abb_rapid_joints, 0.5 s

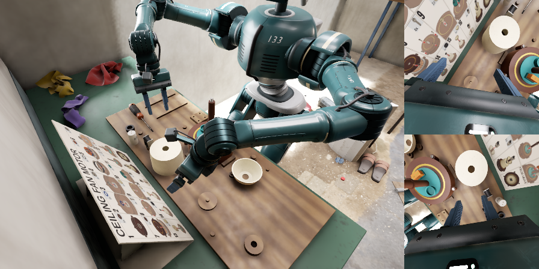R joints 112 29 -106 88 -67 74 -16, 512 -82 1020, 7 21 -98, 95 -32 0, 44. L joints 100 39 -101 75 -64 65 -39, 590 157 984, 16 -44 -88, -94 -33 -1, 110. Torso joints 360. Base. Camera 784 460 1485, -46 -54 -71, -75 66 -1
T_ROB_R: MoveAbsJ [112.1,28.9,-105.7,87.6,-66.8,74.1,-16.5], vmax, fine, tool0;
T_ROB_R: g_MoveTo 44.5;
T_ROB_L: MoveAbsJ [100.3,38.7,-101.0,75.1,-63.9,64.9,-39.4], vmax, fine, tool0;
T_ROB_L: g_MoveTo 110.0;
Set_torso [359.9];
Set_base [0.0,0.0,0.0];

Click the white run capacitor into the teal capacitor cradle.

T_ROB_R: MoveAbsJ [100.6,41.8,-106.4,84.2,-69.0,56.2,-26.5], vmax, fine, tool0;
T_ROB_L: MoveAbsJ [100.4,38.7,-101.0,75.1,-63.9,65.1,-39.4], vmax, fine, tool0;
Set_torso [358.8];
Set_base [0.1,-0.1,0.0];
